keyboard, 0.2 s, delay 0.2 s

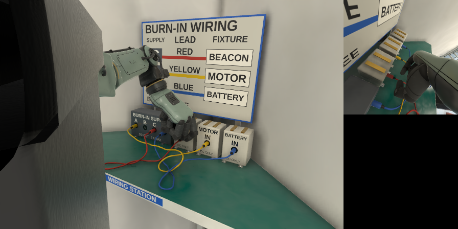R 22 270 640, -3 98 20, 81 14 -56, 10, tips 22 35 128, 24 76 130, 8 52 80, -14 50 71. Base. Camera 327, 1 28 96, 100 -2 0

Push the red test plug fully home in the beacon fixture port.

> a31 r32 s19 q7 z2 middle 0 1 1
